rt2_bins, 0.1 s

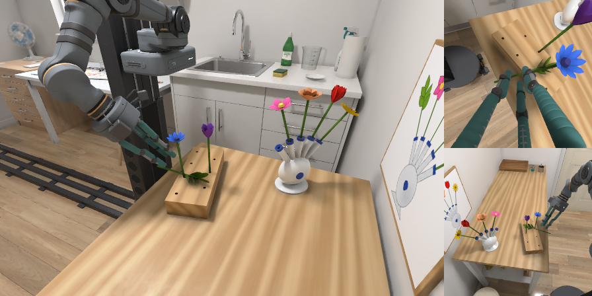R 360 -390 103, 41 44 -80, 82 20 53, 30. Base. Camera 733 -818 464, -35 78 -52, 91 41 0

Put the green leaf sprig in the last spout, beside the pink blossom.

0 128 125 126 130 129 130 194 128 128 128
